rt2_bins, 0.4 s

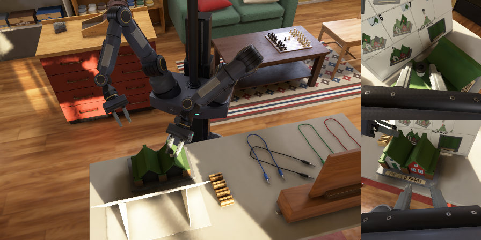R 471 -211 189, 49 59 -64, 77 -64 -1, 36. L 571 50 156, 73 -20 -65, -29 -96 -2, 33. Base. Camera 1318 341 1148, -68 -22 -70, -27 96 -4

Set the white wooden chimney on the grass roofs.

0 128 128 128 128 128 128 172 125 130 134 128 128 126 161 128 128 128
